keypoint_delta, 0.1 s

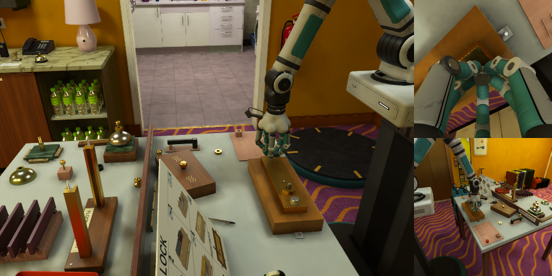R 218 571 979, 0 100 0, 100 0 4, 18, tips 0 -17 146, 15 -5 146, 9 13 146, -11 14 146, -17 -5 146. Base. Camera 662, 0 47 88, 100 1 0

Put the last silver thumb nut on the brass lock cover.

R501505500514500501486500500t500516491i480508487m489480486r510480487l521507486 B500500500
